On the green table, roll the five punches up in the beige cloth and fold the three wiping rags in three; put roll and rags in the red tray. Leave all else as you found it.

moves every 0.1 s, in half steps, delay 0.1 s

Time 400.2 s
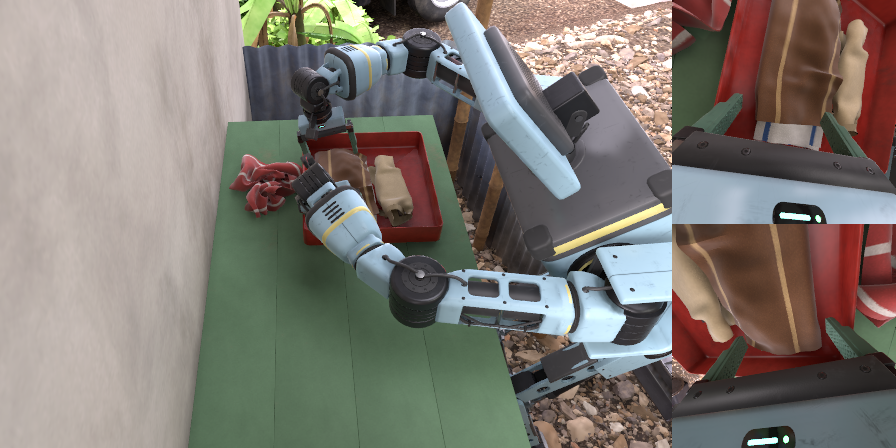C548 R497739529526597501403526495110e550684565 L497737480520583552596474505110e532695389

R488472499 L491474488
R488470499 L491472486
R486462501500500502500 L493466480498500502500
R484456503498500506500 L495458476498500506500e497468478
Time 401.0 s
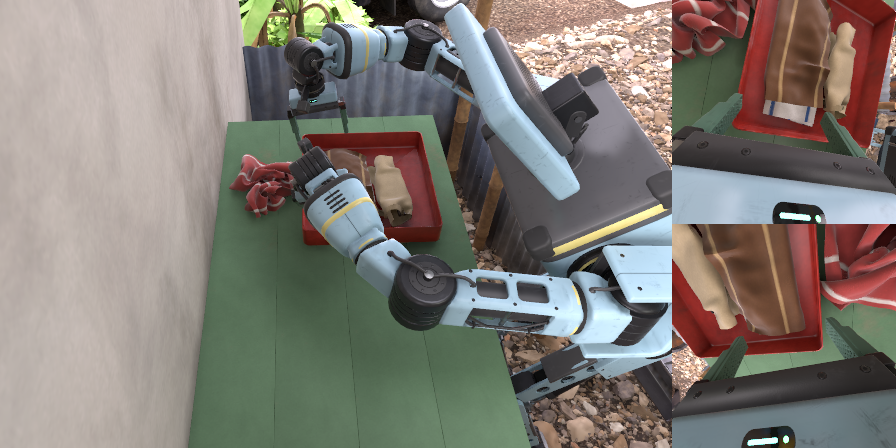C548 R489720530517598497402517494110e549677563 L494719469512586549598483505110e532682379

R487456513496502510500 L500454448492502510500
R489462516496502508500 L501458438492502510500
R489462516494500510500 L504460426490500510500
R491464518494500510500 L506464418486500507500e515466443
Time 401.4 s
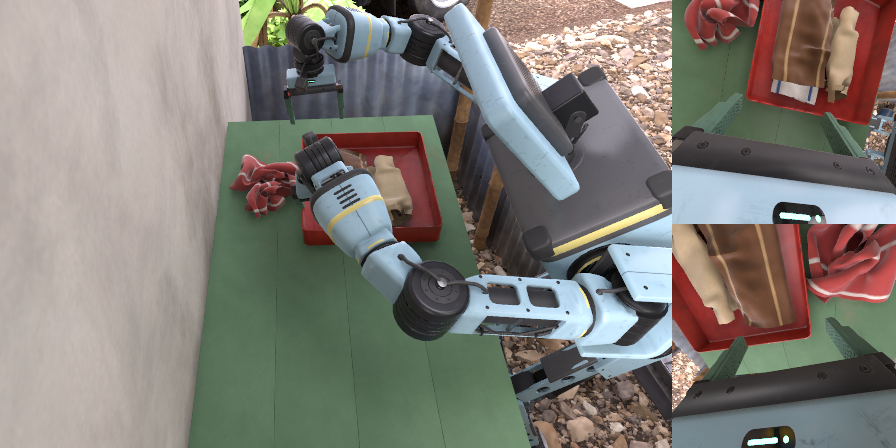C548 R486711533510599492401509495110e551675564 L494709455506590543599491506110e533676369

R493468522496500508500 L506464412486502505500e519466441
R493470524496500508500 L506466410486502505500e519470445
R493472522496500508500 L508470412484500505500e520472449
R493472518496500506500 L508472420486500505500e522476451
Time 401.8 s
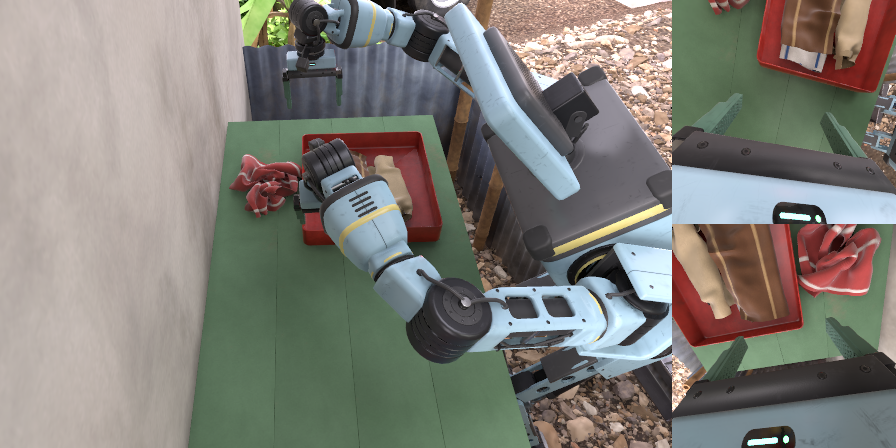C548 R485704538504599489400503494110e553673565 L496702435501595532600497506110e538669356

R495478516496500506500 L507476432488502505500
R495484512 L505482444490502504500
R498490508498500502500 L501490470
L500498492
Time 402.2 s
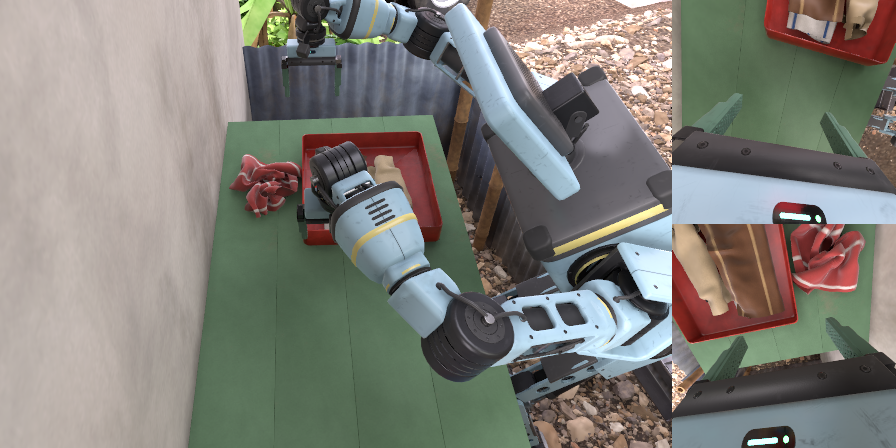C548 R484700540501599486400500494110e553672565 L497698424499596526600500505110e541666349

L500500500
hold
R498502498
R489506479502500502500
R478508459504500502500
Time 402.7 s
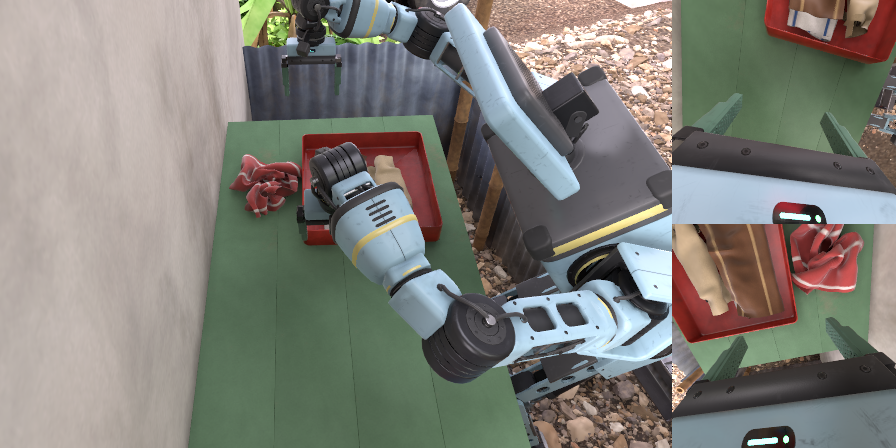C548 R483700540501599486400500494110e553672565 L497698424499597526600500505110e541666349

R469510442506500504500
R463514432508502504500
R460516424508502506500e464490456
R458518420508500506461e462492450
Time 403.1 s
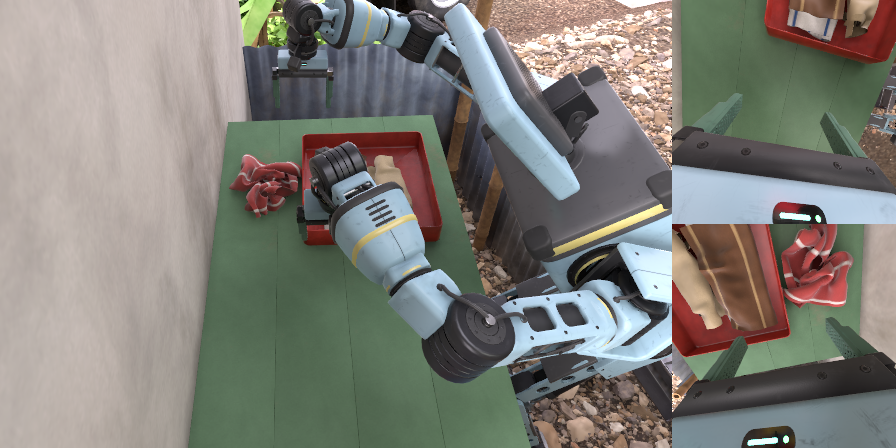C548 R476703526498600491400497495110e545671556 L497698424499597526600500505110e541666349

R456518418508500506500e459494442
R456522420508500506460e459496438
R460522424508500506460
R463526432508500504466
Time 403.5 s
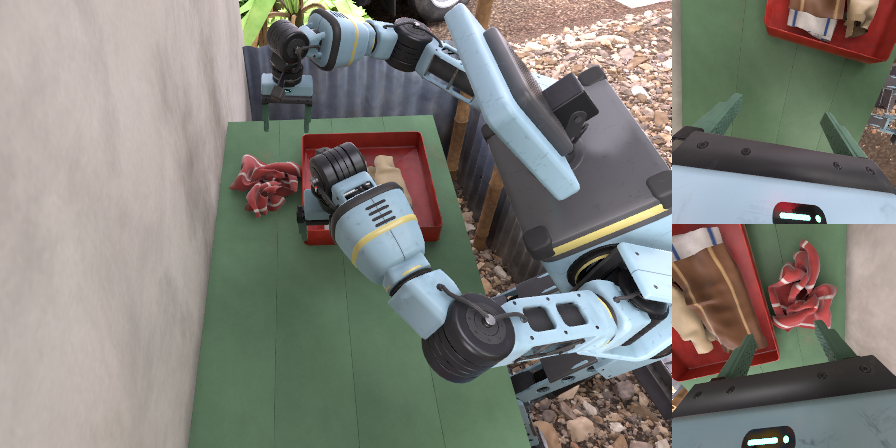C548 R467708509493600497400493494067e537670543 L497698424499597526600499505110e541666349

R465534436508502504500
R469542440510502506492
R469552442510500506500
R469560446510500504500
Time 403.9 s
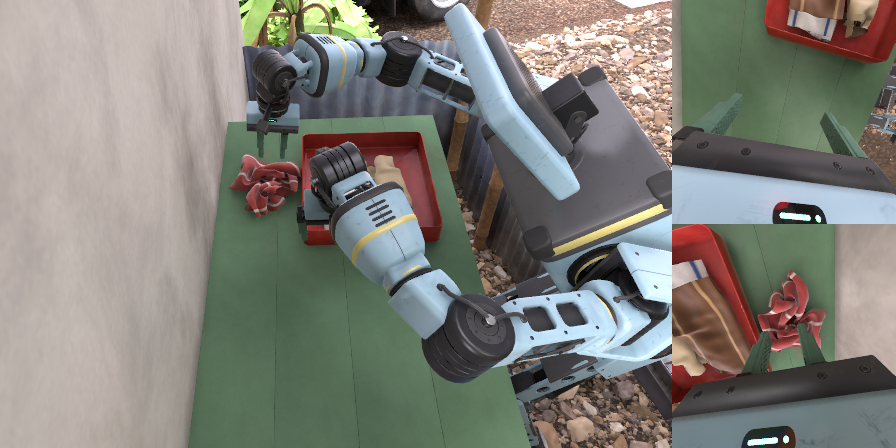C548 R460716495489599504401490495038e530673530 L497698424499597526600500505110e541666349

R470562449510502504500
R474560453508502504496
R480552459508502504500
R484542467506500504500
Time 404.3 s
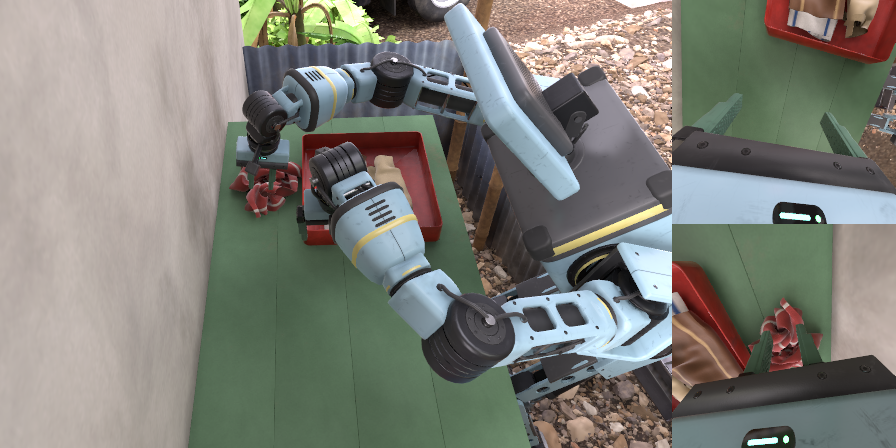C548 R454729484487599511401487495034e526679517 L497698424499597526600500505110e541666349

R489524481504500502500
hold
R500500500
hold
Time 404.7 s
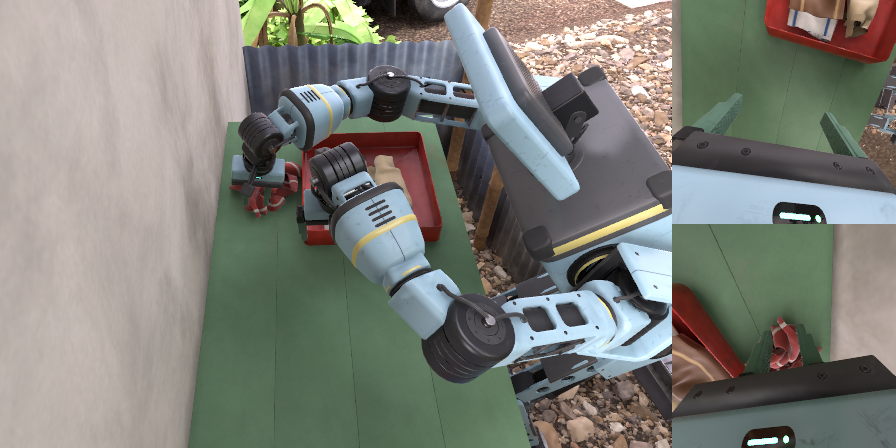C548 R452734480486598513401486495034e525680514 L497698424499597526600500505110e541666349

R500502500
R498510502500498500500
R496518504500496498497
R496526506500494498500
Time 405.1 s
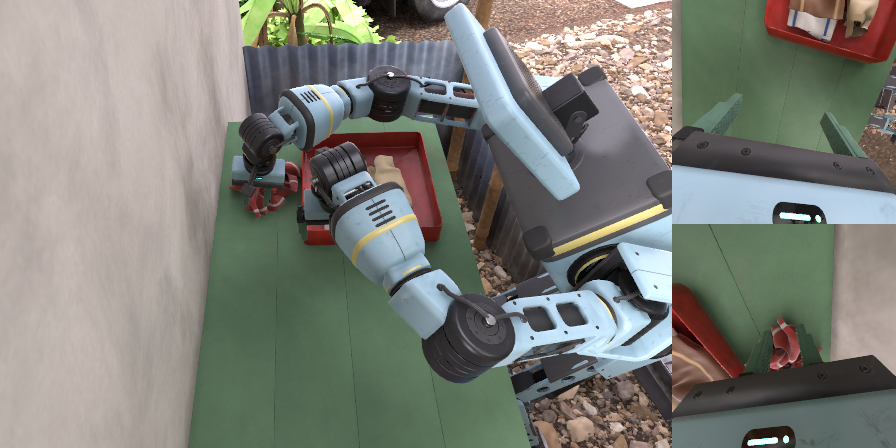C548 R452735481486598513401486494034e525682513 L497698424499597526600500505110e541666349

R494530504502492498500
R494534506502492498500
R494534504500492498500
R494528506500492498500
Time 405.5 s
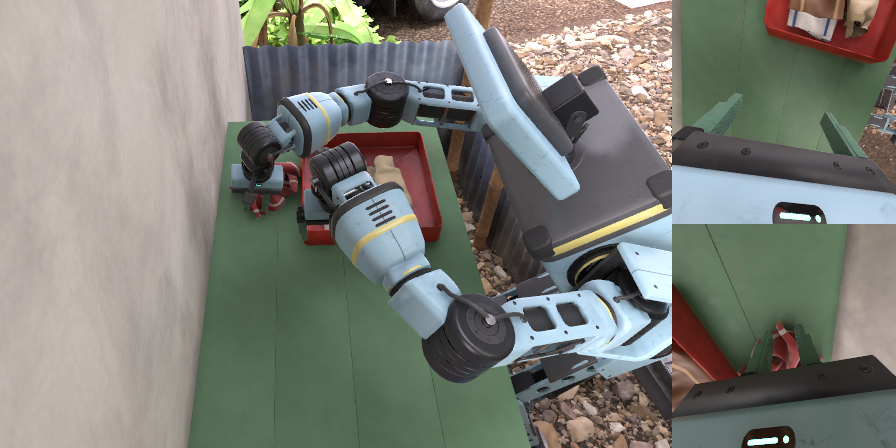C548 R451742482487598513401488488031e525685512 L497698424499597526600500505110e541666349

R496522504502494498500
R498512502
hold
hold
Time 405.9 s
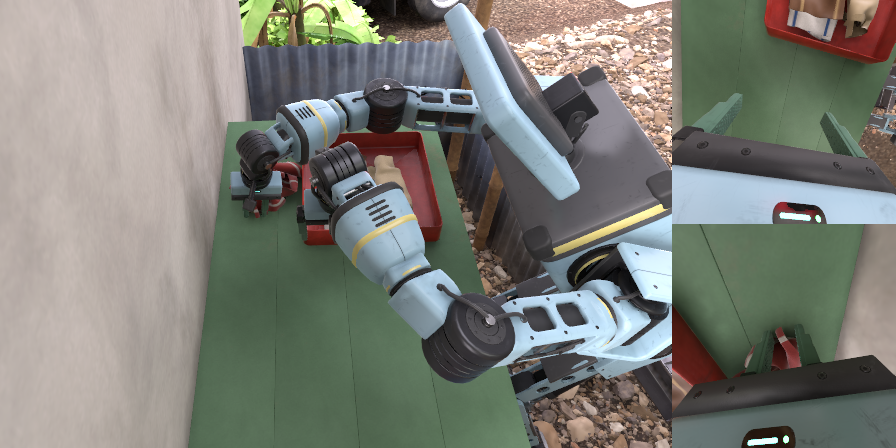C548 R450746483488598514402490484031e525687511 L497698424499597526600500505110e541666349

R500500498500500500490
hold
hold
hold
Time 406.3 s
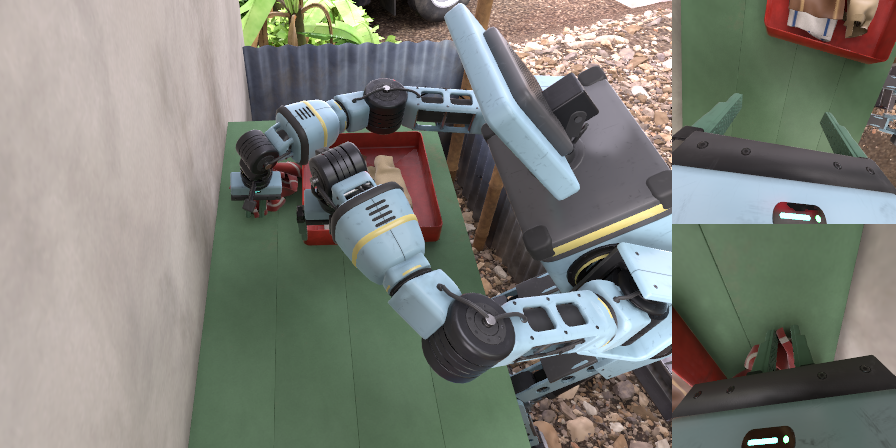C548 R450746482487598514402490484021e525687511 L497698424499597526600500505110e541666349

R502500500500500500490
hold
R500500502500500500497
hold
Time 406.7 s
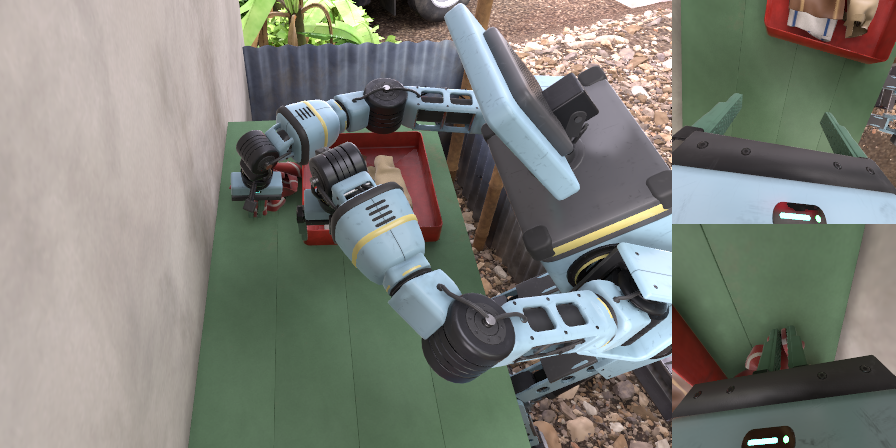C548 R450746482487598514402490484005e525687512 L497698424499597526600500505110e541666349

R500500500500500500504
R500500500500500500495
hold
hold
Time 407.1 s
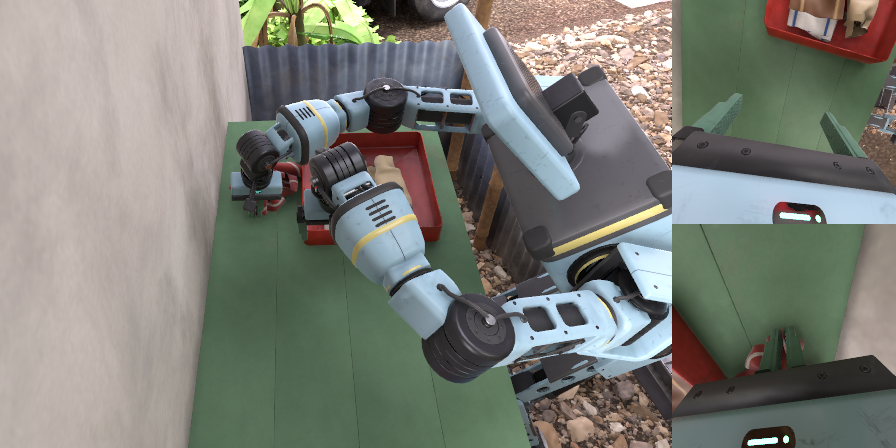C548 R450746482487598514402490484002e525687512 L497698424499597526600500505110e541666349

hold
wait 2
R500484496494500500500 L500500492502500500500
R502468492488500497500 L501500482506500500500
R505454488484502497500 L501500476510500500500
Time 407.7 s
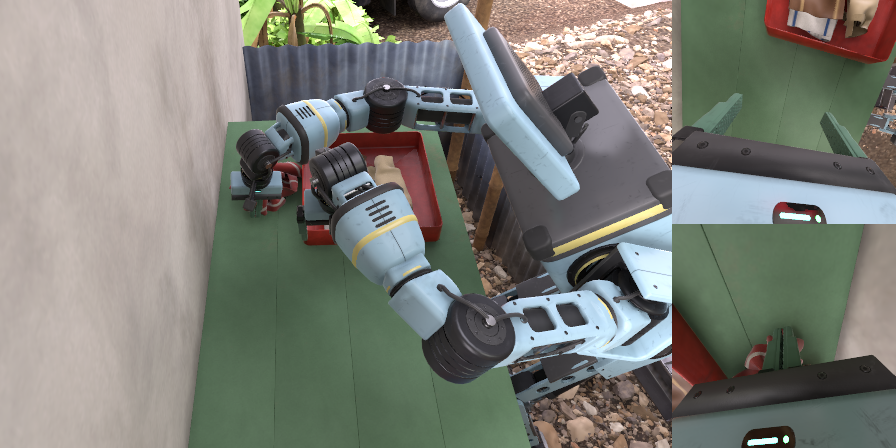C548 R450744482488599511402489485002e525686512 L497698423499596527600500505110e542667347

R507448488482502497500 L501500472512500501500
R507442486480502497500 L501500470512500501500
R507438484478502497500 L502500468512500501480
R507440482478500497500 L502500468514500501500e520512459
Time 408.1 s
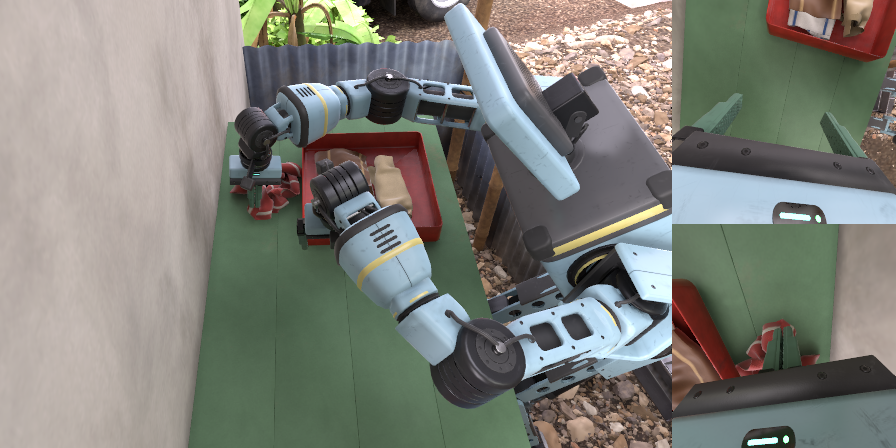C548 R451732479490599497401490488002e526681516 L498698416498593535600500505110e545671338

R507442482480500497500 L502500468514500501472
R507444480480500499500 L502500468512500501500
R507448476482500501500 L500500466512500501465
R507448472482500501500 L500500466512500501500
